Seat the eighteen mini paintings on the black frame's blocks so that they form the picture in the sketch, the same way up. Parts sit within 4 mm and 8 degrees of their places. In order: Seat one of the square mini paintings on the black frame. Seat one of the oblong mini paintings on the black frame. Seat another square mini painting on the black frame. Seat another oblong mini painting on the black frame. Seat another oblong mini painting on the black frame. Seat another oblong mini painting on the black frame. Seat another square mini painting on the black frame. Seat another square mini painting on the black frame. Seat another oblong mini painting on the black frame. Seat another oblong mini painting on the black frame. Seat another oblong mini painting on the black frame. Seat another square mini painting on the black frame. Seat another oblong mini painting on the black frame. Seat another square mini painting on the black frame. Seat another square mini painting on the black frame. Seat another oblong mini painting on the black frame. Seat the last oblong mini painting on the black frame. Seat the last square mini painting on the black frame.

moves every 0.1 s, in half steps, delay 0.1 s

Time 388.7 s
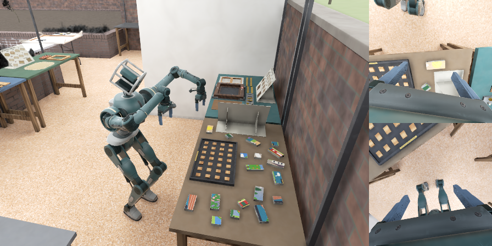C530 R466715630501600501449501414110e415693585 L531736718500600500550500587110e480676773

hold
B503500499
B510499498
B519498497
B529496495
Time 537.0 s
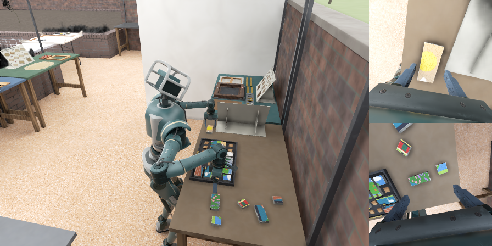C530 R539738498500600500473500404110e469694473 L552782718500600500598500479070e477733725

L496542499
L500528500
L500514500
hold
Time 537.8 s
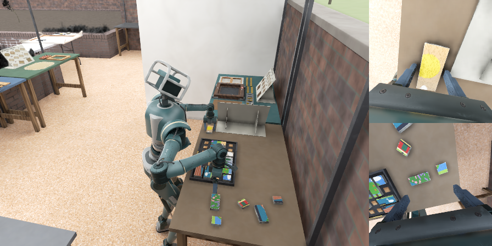C530 R540738498500600500473500404110e469694473 L551791718500600500598500478059e476735724

hold
hold
hold
L500500500500500500492
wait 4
L500478500
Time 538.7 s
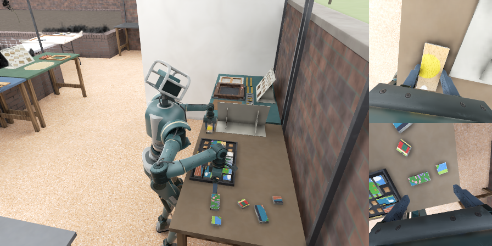C530 R540738498500600500473500404110e469694473 L551791718500600500598500478049e476735724

L500456500
L499432496
L502422484
L509430448
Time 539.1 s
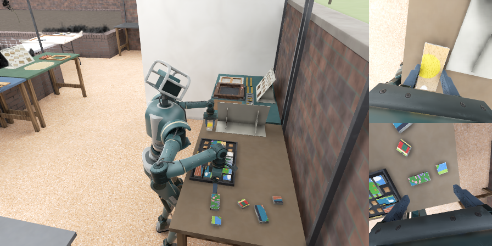C530 R539738498500600500473500404110e469694473 L551777716500600500598500479049e477732726

L515452407e541498488
L522478384e554502478
L529494377e563498473
L539500377e576498463
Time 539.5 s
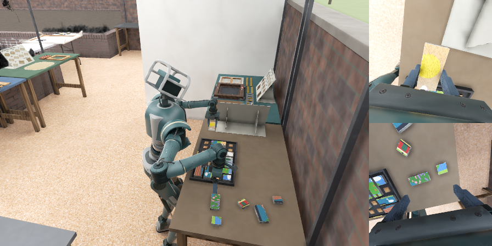C530 R540738498500600500473500404110e469694473 L556771693500600501598500478049e488731721

L552500382498502500500e584494454
L563500386e588498439
L572500391
L576500396
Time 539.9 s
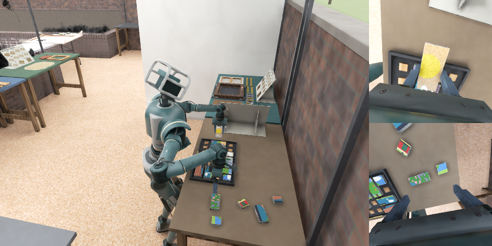C530 R540738498500600500473500404110e469694473 L569771668499600500597501478049e507731708

L579500402
L573510413
L561522427
L540536454
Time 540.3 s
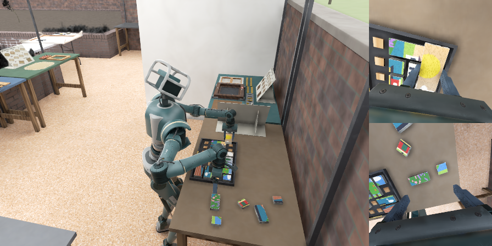C530 R540738497500600500473500404110e469694473 L584773649499600501597501478049e522729689

L519544479
L505532495
hold
hold
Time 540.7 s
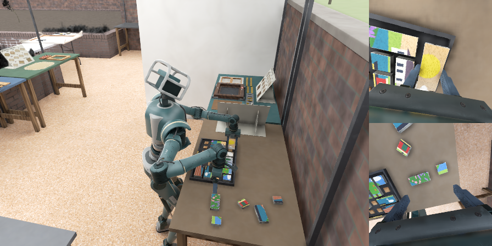C530 R540738498500600500473500404110e469694473 L586779646500600500597500478049e522730685

L500500502
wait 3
L495502505500502500500
L489508510
L491520509
